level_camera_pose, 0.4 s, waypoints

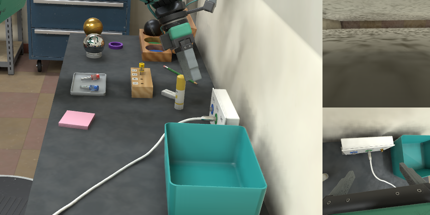R 105 463 1177, 37 87 -33, 8 -38 -92, 110. L 169 339 1466, 0 100 0, -11 0 -99, 110. Camera 1424, 3 43 90, 100 -7 0
R526616544537587467508462408110 L542585617500600500489500401110

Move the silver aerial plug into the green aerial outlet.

R526615544536588468508463407110
